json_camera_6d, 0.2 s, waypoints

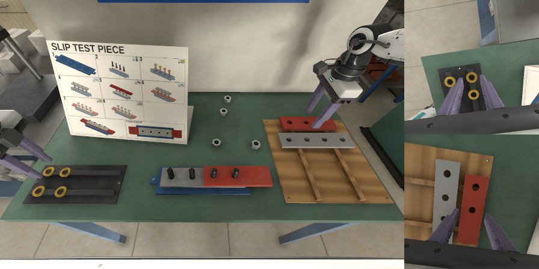R 383 -62 609, 0 61 80, 1 -80 61, 63. L -463 92 503, 0 61 80, 1 -80 61, 40. Base. Head 0 53. Camera 1305, 0 -61 -80
{"right": {"position": [0.383, -0.062, 0.609], "rotation": [-1.000, -0.006, 0.004, 0.007, -0.795, 0.606], "gripper": 0.063}, "left": {"position": [-0.463, 0.092, 0.503], "rotation": [-1.000, -0.005, 0.005, 0.007, -0.796, 0.606], "gripper": 0.040}, "base": [0.000, 0.000, 0.000], "head": [-0.001, 0.919]}

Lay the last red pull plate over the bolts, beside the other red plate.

{"right": {"position": [0.383, -0.051, 0.623], "rotation": [-1.000, 0.001, 0.005, 0.002, -0.797, 0.604], "gripper": 0.063}, "left": {"position": [-0.463, 0.092, 0.503], "rotation": [-1.000, -0.005, 0.005, 0.007, -0.794, 0.608], "gripper": 0.040}, "base": [0.000, 0.000, 0.000], "head": [0.002, 0.919]}
